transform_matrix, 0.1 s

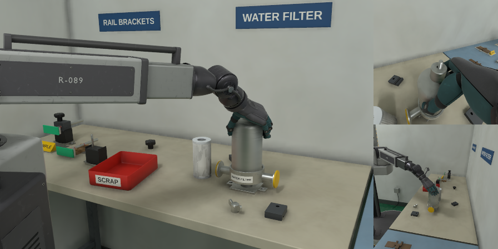R 539 -528 978, 48 15 -86, 30 -95 0, 85, tips 15 -2 122, 21 102 120, 4 96 123, -13 96 119, -28 95 102. Camera -539 -494 1286, 96 13 -26, 12 -99 -3
matrix: 0.823 0.304 0.480 0.539 0.263 -0.953 0.153 -0.528 0.504 0.000 -0.864 0.978; gripper: 0.085; thumb: 0.015 -0.002 0.122; index: 0.021 0.102 0.120; middle: 0.004 0.096 0.123; ring: -0.013 0.096 0.119; little: -0.028 0.095 0.102

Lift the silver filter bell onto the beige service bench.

matrix: 0.823 0.304 0.480 0.539 0.264 -0.953 0.151 -0.529 0.503 0.003 -0.864 0.980; gripper: 0.070; thumb: 0.017 0.046 0.115; index: 0.020 0.078 0.123; middle: 0.004 0.084 0.123; ring: -0.013 0.090 0.120; little: -0.028 0.094 0.102
